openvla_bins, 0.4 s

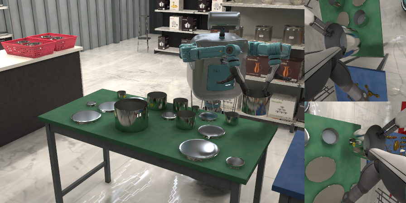R 412 -47 1712, -50 86 -10, 85 51 10, 96, tips 15 -37 106, 21 132 106, 4 133 107. L 692 -62 1751, 61 79 5, 78 -61 12, 96, tips 15 37 106, 21 -132 105, 4 -133 106. Base. Camera 803, -1 -93 -36

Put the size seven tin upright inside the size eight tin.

119 103 112 128 128 128 255 128 128 128 128 126 129 129 126 129 119 103 112 128 128 128 255 128 128 128 128 129 129 127 130 129 128 128 128
